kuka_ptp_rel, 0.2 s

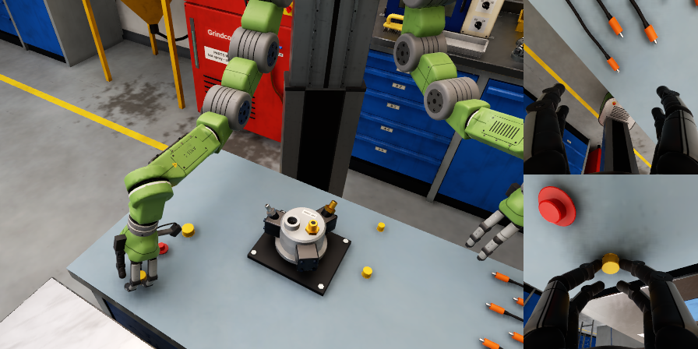R joints 25 32 16 49 141 96 91, 628 -497 923, 20 -28 -94, 82 58 0, 22, tips 18 -19 147, 18 19 147, -18 16 146, -18 -18 146. L joints 16 10 52 47 126 140 -140, 561 333 988, 0 0 -100, 34 -94 0, 126, tips 18 74 147, 18 -74 147, -18 -74 147, -18 74 147. Torso joints 800. Base. Camera 1096 -208 1684, -73 0 -69, -1 100 1

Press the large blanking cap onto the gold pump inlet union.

R: GRIP(4.8)
R: SET_thumb({thumb_x 0.0, thumb_y 6.8, thumb_z -2.6})
R: SET_index({index_x 0.0, index_y -9.3, index_z -4.0})
R: SET_middle({middle_x 0.0, middle_y -9.3, middle_z -4.0})
R: SET_ring({ring_x 0.0, ring_y 9.5, ring_z -3.7})
